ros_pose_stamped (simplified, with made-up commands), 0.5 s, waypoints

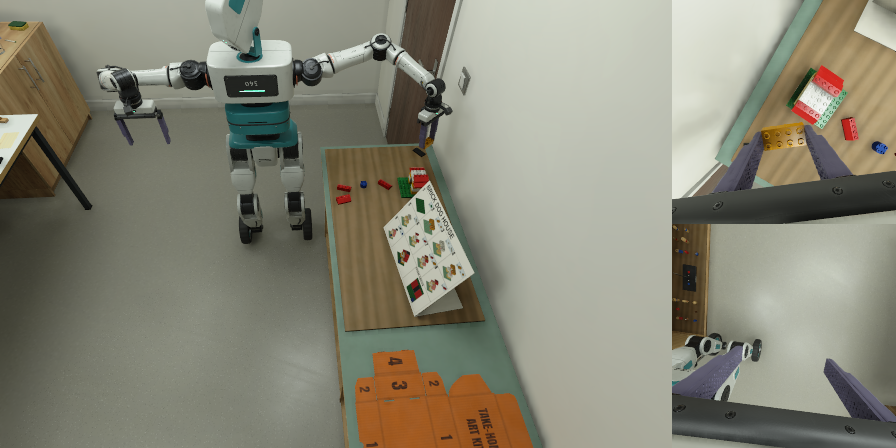R 304 -402 333, 0 0 -100, 0 -100 0, 128. L 225 744 208, 7 6 -100, 63 -78 -1, 62. Base. Camera 1556 174 1336, -62 8 -78, 9 100 3
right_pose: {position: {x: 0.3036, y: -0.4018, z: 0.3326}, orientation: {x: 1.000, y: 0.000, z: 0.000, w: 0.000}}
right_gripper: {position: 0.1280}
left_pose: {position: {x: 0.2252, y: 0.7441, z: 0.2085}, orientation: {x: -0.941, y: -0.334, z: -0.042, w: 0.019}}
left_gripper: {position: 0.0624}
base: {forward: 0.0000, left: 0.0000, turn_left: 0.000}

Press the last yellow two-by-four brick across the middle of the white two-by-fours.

right_pose: {position: {x: 0.3034, y: -0.4017, z: 0.3327}, orientation: {x: 1.000, y: 0.000, z: 0.000, w: 0.000}}
left_pose: {position: {x: 0.3130, y: 0.7127, z: 0.1612}, orientation: {x: -0.999, y: 0.003, z: -0.037, w: 0.000}}
left_gripper: {position: 0.0524}
